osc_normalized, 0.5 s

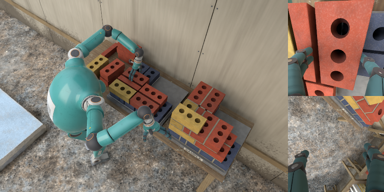R 309 -595 466, 26 -26 -93, 85 -39 35, 126, tips 0 -75 146, 12 74 147, -12 74 147. L 490 115 177, -17 -9 -98, 87 46 -19, 110, tips 0 64 146, 12 -63 147, -12 -63 147. Base. Camera -60 -1108 1704, 28 53 -80, 91 -42 4

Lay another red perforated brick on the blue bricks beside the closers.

[0.000, 0.000, 0.000, 0.000, 0.000, 0.000, -1.00, 0.000, 0.000, 0.000, 0.000, 0.000, 0.000, 0.000, 0.000, 0.000, 0.073, 0.040, 0.008, 0.000, 0.000, 0.000, -0.48, 0.000, 0.006, 0.002, 0.000, 0.000, 0.000, 0.000, 0.000, 0.000, 0.000, 0.000, 0.000]
